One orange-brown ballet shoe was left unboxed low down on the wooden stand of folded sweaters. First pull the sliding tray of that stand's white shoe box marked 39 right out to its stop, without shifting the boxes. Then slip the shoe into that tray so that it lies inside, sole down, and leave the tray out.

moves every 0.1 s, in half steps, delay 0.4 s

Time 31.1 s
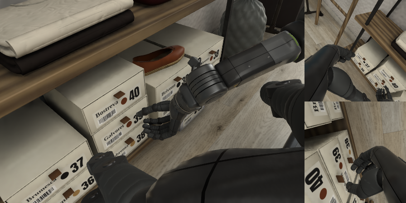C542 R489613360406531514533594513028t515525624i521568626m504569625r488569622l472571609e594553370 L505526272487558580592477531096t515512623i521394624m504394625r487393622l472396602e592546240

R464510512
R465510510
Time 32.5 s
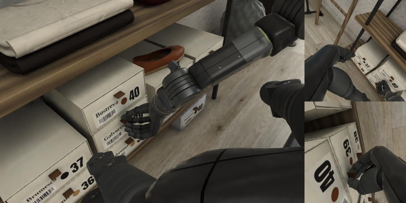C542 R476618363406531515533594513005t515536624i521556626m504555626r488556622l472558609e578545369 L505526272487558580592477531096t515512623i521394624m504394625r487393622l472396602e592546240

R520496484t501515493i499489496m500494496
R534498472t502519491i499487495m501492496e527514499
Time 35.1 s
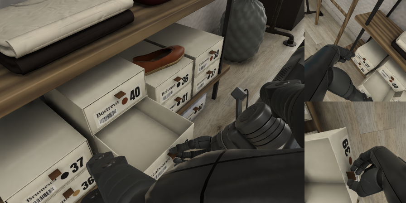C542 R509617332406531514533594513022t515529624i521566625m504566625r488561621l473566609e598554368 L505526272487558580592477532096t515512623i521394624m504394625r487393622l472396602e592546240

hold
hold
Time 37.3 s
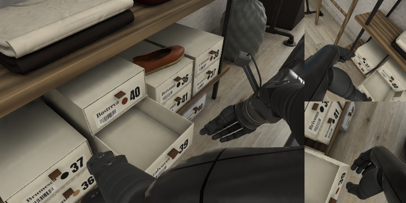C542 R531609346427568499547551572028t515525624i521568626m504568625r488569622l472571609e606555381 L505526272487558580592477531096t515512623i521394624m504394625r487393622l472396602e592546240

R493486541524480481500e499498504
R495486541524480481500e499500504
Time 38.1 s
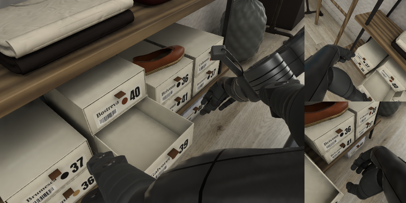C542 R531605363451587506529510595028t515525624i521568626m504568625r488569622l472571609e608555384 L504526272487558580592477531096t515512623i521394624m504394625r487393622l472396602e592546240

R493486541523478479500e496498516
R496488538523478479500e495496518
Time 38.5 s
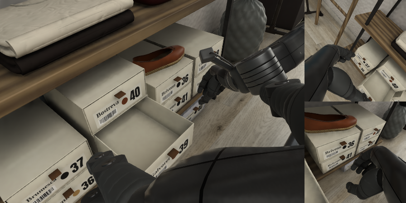C542 R530602373463591515515490598028t515525624i521568626m504568625r488569622l472571609e607555386 L504526272487558580592477531096t515512623i521394624m504394625r487393622l472396602e592546240

R495488541521480479500e505500511
R495488541523478479500e508500512
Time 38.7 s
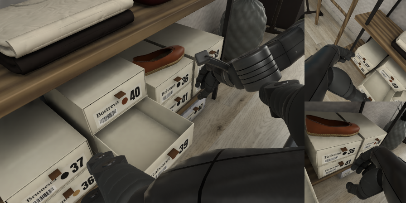C542 R529601377469593520505481598028t515525624i521568626m504568625r488569622l472571609e606554388 L504526272487558580592477531096t515512623i521394624m504394625r487393622l472396602e592546240

R494488539524478481500e508498512
R494486539524478481500e508498512
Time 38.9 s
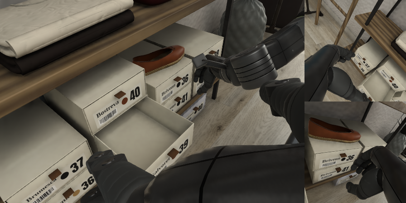C542 R529600381474593526496472596028t515525624i521568626m504568625r488569622l472571609e606554390 L505526272487558580592477531096t515512623i521394624m504394625r487393622l472396602e592546240

R496488538524480481500e510498514
R497488540524480481500e511498516
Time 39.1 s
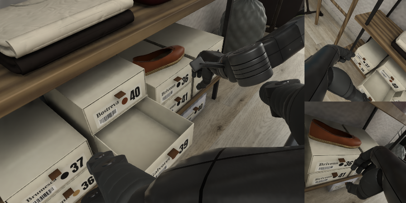C542 R529599386479593532486465593028t515525624i521568626m504568625r488569622l472571609e607554391 L504526272487558580592477531096t515512623i521394624m504394625r487393622l472396602e592546240

R497488540524480481500e505494526
R494488539522478481500
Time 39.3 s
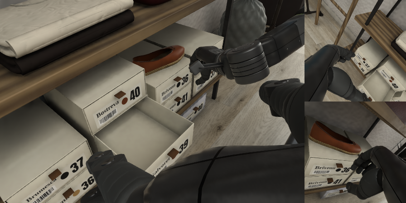C542 R528597390483591538476459588028t515525624i521568626m504568625r488569622l472571609e608554393 L504525272487558580592477531096t515512623i521394624m504394625r487393622l472396602e592546240

R491490540520480482500
R483494542516484485500
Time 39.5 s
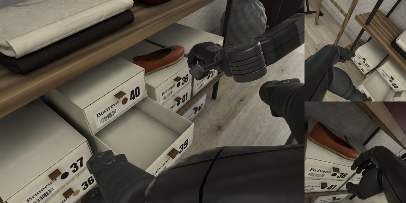C542 R528596395487588545467454582028t515525624i521568626m504568625r488569622l472571609e609554394 L504526272487558580592477531096t515512623i521394624m504394625r487393622l472396602e592546240

R473498543512490490500
R463502546507494494500
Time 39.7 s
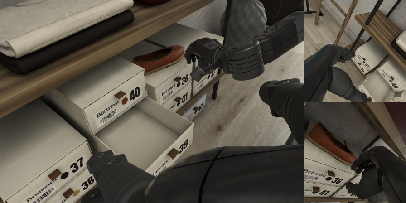C542 R527595399489585551457450575028t515525624i521568626m504568625r488569622l472571609e609553398 L505526272487558580592477531096t515512623i521394624m504394625r487393622l472396602e592546240

R457504548
R454504544
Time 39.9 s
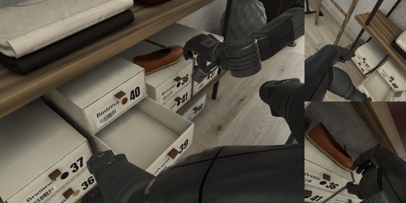C542 R526594404491583556449448569028t515525624i521568626m504568625r488569622l472571609e608551402 L505526272487558580592477531096t515512623i521394624m504394625r487393622l472396602e592546240

R459504539501500502500
R469504530
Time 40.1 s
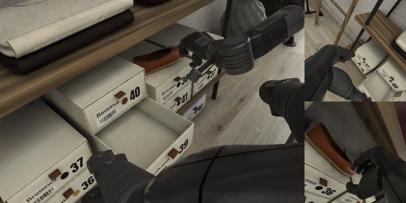C542 R522595409492581558446448566028t515525624i521568626m504568625r488569622l472571609e606550404 L504526272487558580592477532096t515512623i521394624m504394625r487393622l472396602e592546240

R482500518
hold
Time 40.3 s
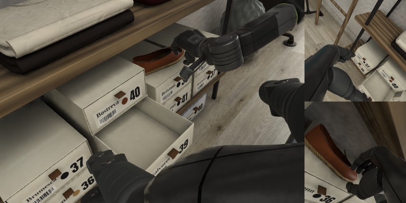C542 R517596414492581558446448566028t515525624i521568626m504568625r488569622l472571609e603549405 L504526272487558580592477532096t515512623i521394624m504394625r487393622l472396602e592546240

hold
hold
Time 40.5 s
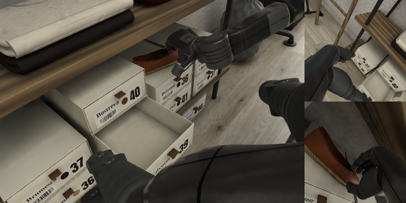C542 R513596417492581558446447566028t515525624i521568626m504568625r488569622l472571609e600549405 L504526272487558580592477532096t515512623i521394624m504394625r487393622l472396602e592546240

R500498500
hold
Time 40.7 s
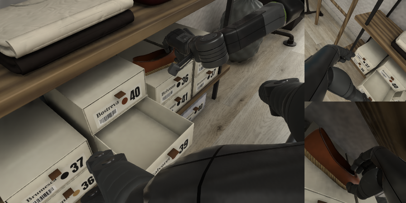C542 R512596418492581558446447566028t515525624i521568626m504568625r488569622l472571609e600548405 L504526272487558580592477531096t515512623i521394624m504394625r487393622l472396602e592546240

R497500505
R490502517499498498500
R485508527496498495500
R482514530494498493500
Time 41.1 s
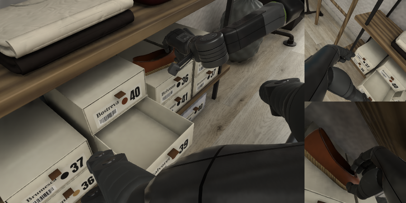C542 R512596418492581558446447566028t515525624i521568626m504568625r488569622l472571609e600548405 L504526272487558580592477531096t515512623i521394624m504394625r487393622l472396602e592546240

R485518521491500492500
R491522513488500489500
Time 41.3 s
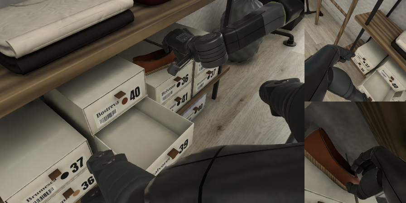C542 R511597420492581558445448565028t515525624i521568626m504568625r488569622l472571609e599548405 L505526272487558580592477532096t515512623i521394624m504394625r487393622l472396602e592546240

R495522505488500487500
R497520503488500489500
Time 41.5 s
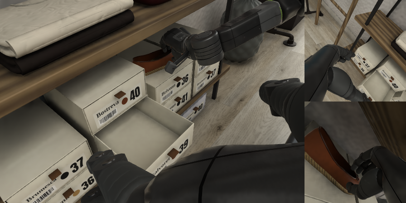C542 R509599423494582556444450566028t515525624i521568626m504568625r488569622l472571609e598547406 L504526272487558580592477532096t515512623i521394624m504394625r487393622l472396602e592546240

R499512502492500494500
hold
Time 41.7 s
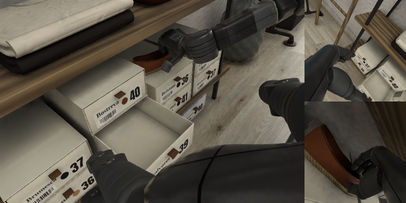C542 R508601424497585553442455568028t515525624i521568626m504568625r488569622l472571609e596547406 L504526272487558580592477532096t515512623i521394624m504394625r487393622l472396602e592546240

R500498500
hold
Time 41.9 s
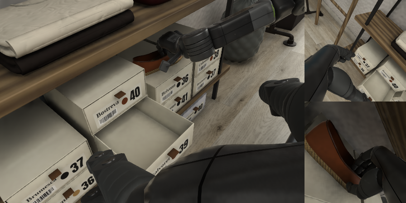C542 R508604425501587549440461570028t515525624i521568626m504568625r488569622l472571609e595547406 L504526272487558580592477532096t515512623i521394624m504394625r487393622l472396602e592546240

Rt500505500i500494500m500495500r500495500l500495500
R502498499
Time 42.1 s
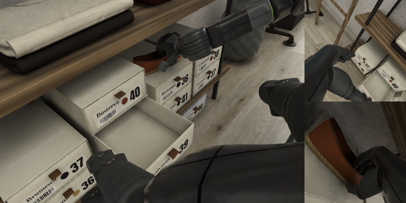C542 R508605425502588548440463571028t515525624i521568626m504568625r488569622l472571609e595547405 L504526272487558580592477532096t515512623i521394624m504394625r487393622l472396602e592546240

Ri500494500m500495500r500495500l500495500
Rt500499500i500494500m500495500r500500499l500494500
Ri500494500m500495500l500494500
Ri500494500m500495500l500494500
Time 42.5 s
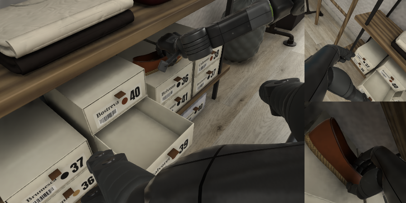C542 R508605425502588548440463570023t515527624i521565626m504566625r487566622l472568609e595547405 L504526272487558580592477531096t515512623i521394624m504394625r487393622l472396602e592546240

Ri500493500m500499500r500501500l500494500
Rt500501500i500497499m500499499l500494500
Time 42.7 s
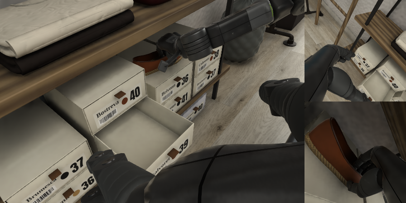C542 R508605425502588548440463570019t515528624i521562626m504563625r487565622l472565609e595547405 L504526272487558580592477532096t515512623i521394624m504394625r487393622l472396602e592546240

Rt501510498i500495498m500498499
Rt502518495i499493496m500496498r500499500
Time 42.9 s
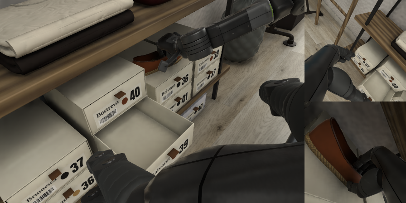C542 R508605425502588548440463570017t515527624i521558626m504560626r487566621l472561609e595547405 L504526272487558580592477532096t515512623i521394624m504394625r487393622l472396602e592546240

Rt502522493i499491496m501494497
hold
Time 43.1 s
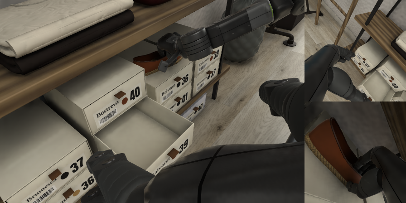C542 R508605425502588548440463570017t515526624i521556627m504559626r487566621l472557609e595547405 L504526272487558580592477532096t515512623i521394624m504394625r487393622l472396602e592546240

Rt502516495i500491497m500494498r500498500l501499500
hold
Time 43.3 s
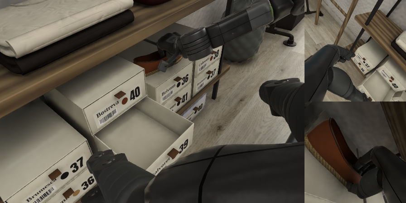C542 R508605425502588548440463571014t515528624i521554625m504559625r487567621l472554609e595547405 L504526272487558580592477532096t515512623i521394624m504394625r487393622l472396602e592546240

R500496500i499490496m500493497l500498500
Rt502516495m501493497r500498500
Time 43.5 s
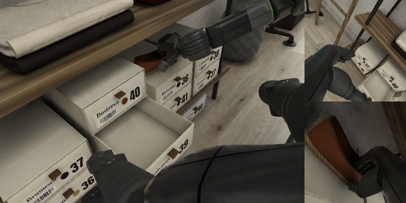C542 R508605425502588548440463571007t515533623i521553625m504557625r487566621l472554609e595547405 L504526272487558580592477532096t515512623i521394624m504394625r487393622l472396602e592546240

hold
hold
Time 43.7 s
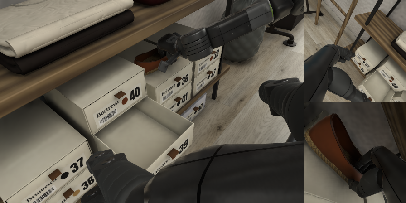C542 R508605425502588548440463571007t515533623i521553625m504557625r487565621l472553609e595547405 L504526272487558580592477532096t515512623i521394624m504394625r487393622l472396602e592546240

Rt502517495i500491497m500495498r500498500
hold
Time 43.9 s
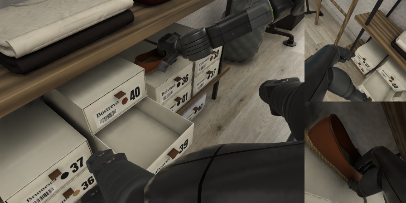C542 R508605425502588548440463571007t515533623i521553625m504556625r487564621l472552609e595547405 L504526272487558580592477532096t515512623i521394624m504394625r487393622l472396602e592546240

R501494498
hold
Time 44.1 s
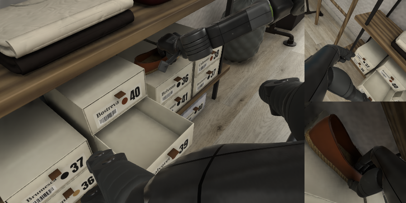C542 R508605425502588548440463571007t515533623i520552625m505556624r487563621l472552609e595547405 L504526272487558580592477532096t515512623i521394624m504394625r487393622l472396602e592546240

Rr500498499
hold
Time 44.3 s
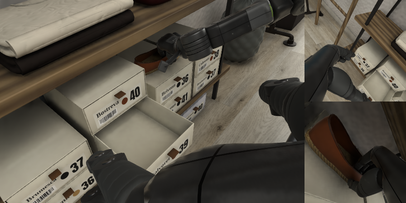C542 R508605425502588548440463571007t515533624i521553625m504556625r487563621l472552609e595547405 L504526272487558580592477532096t515512623i521394624m504394625r487393622l472396602e592546240

hold
R502488499
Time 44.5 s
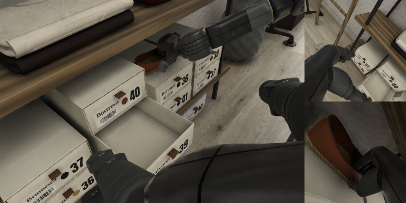C542 R508605424502588548440463570007t515533624i521552625m504556625r487562621l472552609e595547405 L504526272487558580592477532096t515512623i521394624m504394625r487393622l472396602e592546240

R505478496
R512472490
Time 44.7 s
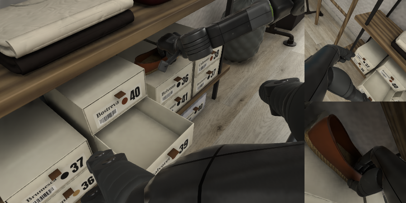C542 R508605424502588548440463571007t515533624i521552625m504556625r487562621l472552609e595547405 L504526272487558580592477532096t515512623i521394624m504394625r487393622l472396602e592546240

R518468482
R528470473500498500500
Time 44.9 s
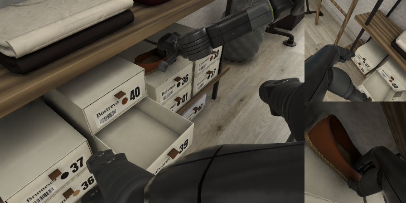C542 R508605424502588548440463571007t516533624i521552625m504556625r487562621l472552609e595547406 L504526272487558580592477532096t515512623i521394624m504394625r487393622l472396602e592546240

R537474462500496500500
R548482449498490501500
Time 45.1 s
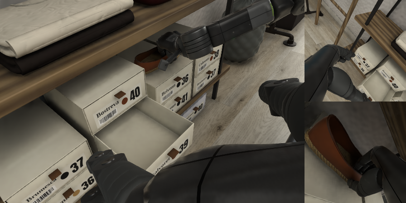C542 R508602424502588548440463571007t516533624i521552625m504556625r487562621l472552609e596547406 L504526272487558580592477531096t515512623i521394624m504394625r487393622l472396602e592546240

R551488440494482502500
R556496432491474505500
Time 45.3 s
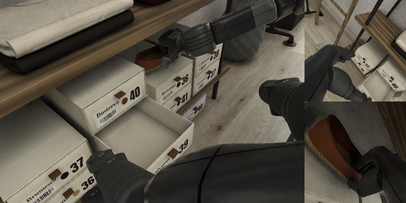C542 R510599422502588548440463570007t516533624i521552625m504556625r487562621l472552609e599547407 L504526272487558580592477531096t515512623i521394624m504394625r487393622l472396602e592546240

R554500426487470506500
R544500421487468506500
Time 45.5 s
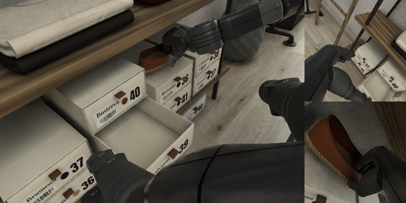C542 R515597417501588548438463569007t516533624i521552625m504556625r487562621l472552609e604548408 L504526272487558580592477531096t515512623i521394624m504394625r487393622l472396602e592546240

R527496420487468506500
R503494416487468506500e507498504
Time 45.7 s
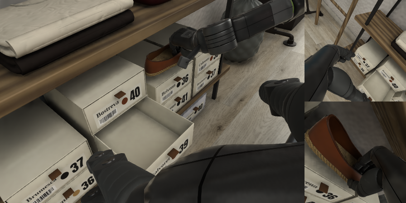C542 R520597410496589545433464565007t516533624i521552625m504556625r487562621l472552609e610548409 L504526272487558580592477531096t515512623i521394624m504394625r487393622l472396602e592546240

R478490417487470506500
R461486413487470506500
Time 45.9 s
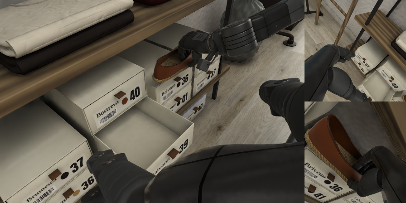C542 R525597402489591540427466559007t516533624i521552625m504555625r487562621l472552609e616548411 L505526272487558580592477531096t515512623i521394624m504394625r487393622l472396602e592546240

R454484411489472505500
R450484412489472505500
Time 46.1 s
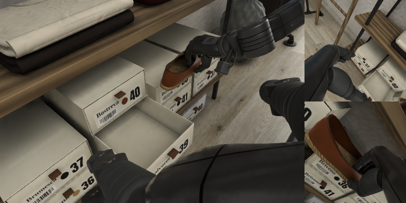C542 R527597393483593534421467551007t516533624i521552625m504555625r487562621l472552609e618548411 L505526272487558580592477531096t515512623i521394624m504394625r487393622l472396602e592546240

R451484414489472505500t500517494
R452486420489472505500
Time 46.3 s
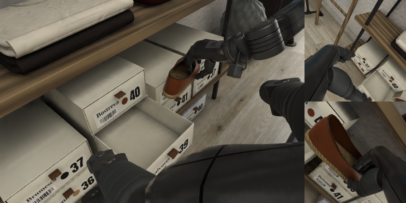C542 R524596384478594527416467544007t516533624i521552625m504555625r487562621l472552609e615548410 L504526272487558580592477532096t515512623i521394624m504394625r487393622l472396602e592546240

R454486426489474505500
R455488430489476505500
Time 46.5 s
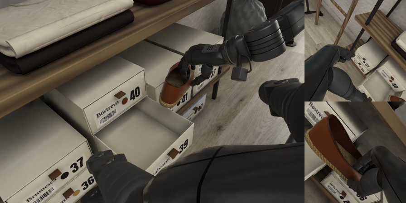C542 R518595374474594522413467536007t516533624i521552625m504555625r487562621l472552609e611549407 L504526272487558580592477532096t515512623i521394624m504394625r487393622l472396602e592546240

R454488428489476505500
R455490430489476505500
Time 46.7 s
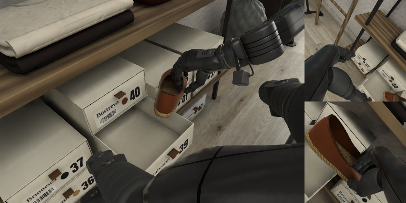C542 R513594365470594515410467528007t515533624i521552625m504555625r487562621l472552609e607550405 L504526272487558580592477532096t515512623i521394624m504394625r487393622l472396602e592546240

R457488435491478505500
R463490444491480505500
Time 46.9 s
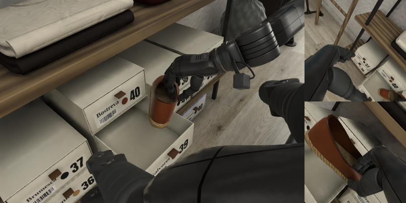C542 R508593357468594508408467521007t515533624i521552625m504555625r487562621l472552609e602550402 L504526272487558580592477532096t515512623i521394624m504394625r487393622l472396602e592546240

R471490456493484504500
R487494475
